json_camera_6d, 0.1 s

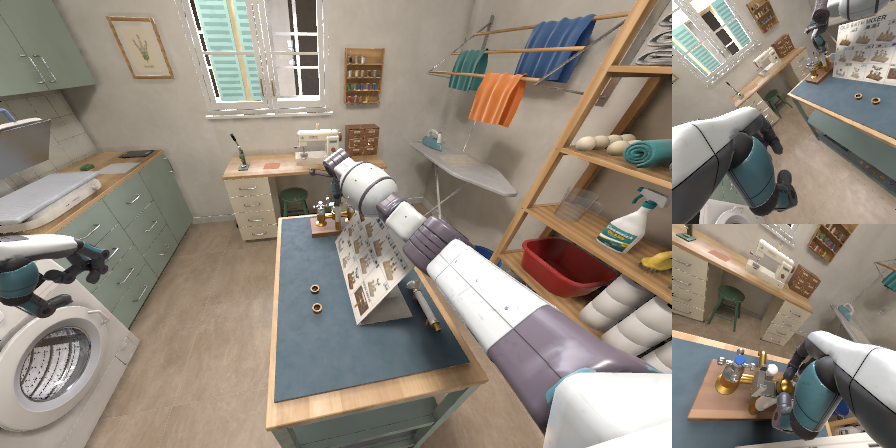R 15 -99 1011, 1 81 59, 22 -57 79, 11, tips 24 35 133, 27 78 136, 9 54 80. L -496 133 435, 0 81 59, -12 58 -80, 17, tips 24 -32 133, 25 -85 135, 8 -54 93. Base. Camera 707, 0 -81 -59
{"right": {"position": [0.015, -0.099, 1.011], "rotation": [-0.975, -0.123, 0.186, 0.223, -0.572, 0.789], "gripper": 0.011, "thumb": [0.024, 0.035, 0.133], "index": [0.027, 0.078, 0.136], "middle": [0.009, 0.054, 0.080]}, "left": {"position": [-0.496, 0.133, 0.435], "rotation": [0.992, 0.071, -0.102, -0.125, 0.581, -0.804], "gripper": 0.017, "thumb": [0.024, -0.032, 0.133], "index": [0.025, -0.085, 0.135], "middle": [0.008, -0.054, 0.093]}, "base": [0.000, 0.000, 0.000]}

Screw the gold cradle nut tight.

{"right": {"position": [0.014, -0.099, 1.012], "rotation": [-0.992, 0.080, -0.100, -0.128, -0.579, 0.805], "gripper": 0.014, "thumb": [0.024, 0.031, 0.133], "index": [0.026, 0.082, 0.135], "middle": [0.009, 0.054, 0.081]}, "left": {"position": [-0.496, 0.132, 0.435], "rotation": [0.992, 0.071, -0.102, -0.125, 0.581, -0.804], "gripper": 0.017, "thumb": [0.024, -0.033, 0.133], "index": [0.025, -0.085, 0.135], "middle": [0.009, -0.054, 0.092]}, "base": [0.000, 0.000, 0.000]}
